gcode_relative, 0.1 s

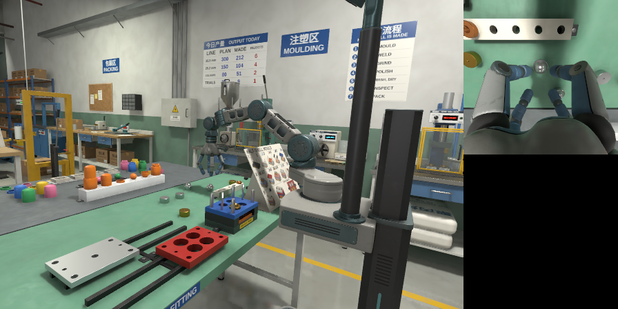R 675 -114 908, 0 0 -100, 71 71 0, 53, tips 0 -36 158, 36 0 158, 0 36 157, -36 0 157. Base. Camera -150 972 1207, 53 -83 -15, -84 -54 5

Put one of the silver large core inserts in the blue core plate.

G91 G1 X-1.3 Y0.3 Z-13.4 A0.0 B0.0 C0.0 S59.1
